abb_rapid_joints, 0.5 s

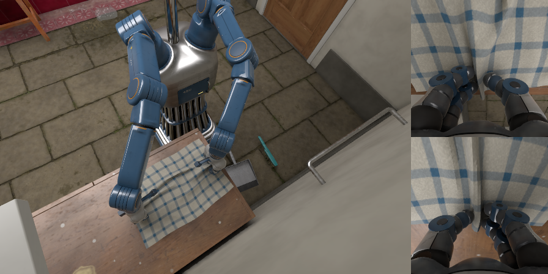R joints 7 73 -63 48 -138 -63 135, 579 -481 824, 3 -10 -99, 100 3 2, 12, tips 0 -20 116, 15 16 118, -15 14 120. L joints -12 85 38 49 121 -68 -128, 568 -142 823, 2 -9 -100, -100 -3 -2, 9, tips 0 17 116, 15 -16 118, -15 -13 117. Torso joints 144. Camera 742 -346 1675, -31 26 -91, 52 85 7
T_ROB_R: MoveAbsJ [6.9,73.1,-63.2,47.6,-138.2,-63.1,134.6], vmax, fine, tool0;
T_ROB_R: g_MoveTo 12.2;
T_ROB_R: Set_thumb [0.0,-19.6,116.3];
T_ROB_R: Set_index [15.2,16.1,117.8];
T_ROB_R: Set_middle [-15.3,14.2,120.1];
T_ROB_L: MoveAbsJ [-12.0,84.6,38.1,48.9,121.3,-68.5,-127.7], vmax, fine, tool0;
T_ROB_L: g_MoveTo 9.3;
T_ROB_L: Set_thumb [0.0,17.0,115.7];
T_ROB_L: Set_index [15.1,-16.5,117.6];
T_ROB_L: Set_middle [-14.7,-13.3,117.3];
Set_torso [144.4];

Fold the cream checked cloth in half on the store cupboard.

T_ROB_R: MoveAbsJ [7.3,73.7,-63.1,47.1,-138.1,-62.9,134.8], vmax, fine, tool0;
T_ROB_R: g_MoveTo 0.0;
T_ROB_R: Set_thumb [0.0,-8.8,116.5];
T_ROB_R: Set_index [15.0,6.0,118.7];
T_ROB_R: Set_middle [-15.3,6.2,119.1];
T_ROB_L: MoveAbsJ [-12.1,85.2,38.0,48.3,121.3,-68.4,-128.0], vmax, fine, tool0;
T_ROB_L: g_MoveTo 0.0;
T_ROB_L: Set_thumb [0.0,8.1,115.9];
T_ROB_L: Set_index [15.1,-6.1,119.2];
T_ROB_L: Set_middle [-15.4,-5.7,118.9];
